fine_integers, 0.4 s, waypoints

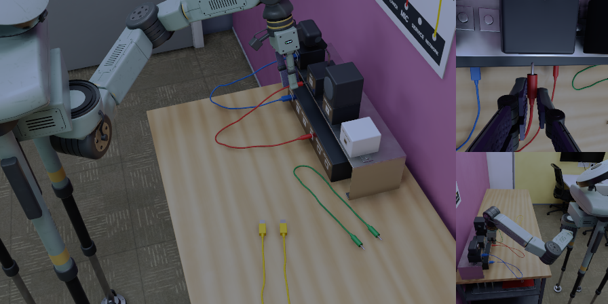R 758 65 152, 11 -27 -96, 3 -96 27, 11. Base. Camera 388 -1043 1081, 12 69 -71, 97 -23 -6
75843,6486,15200,28626,622,1542,1073,0,0,0

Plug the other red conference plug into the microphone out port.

76527,6568,15200,28625,755,1585,35,15,-1,-1
